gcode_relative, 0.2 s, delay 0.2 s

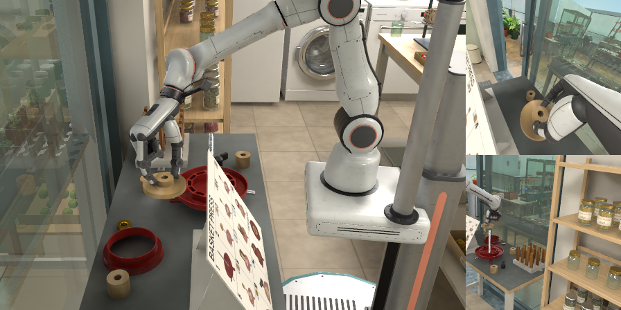R 565 227 217, -23 28 -93, 75 67 1, 22, tips 23 37 176, 22 97 178, 9 64 89, -15 61 79, -31 60 72. Base. Camera 306 1253 870, 7 -87 -49, -100 -10 2

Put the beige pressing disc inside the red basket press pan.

G91 G1 X-4.7 Y-42.5 Z18.8 A0.0 B-0.1 C-1.6 S6.6
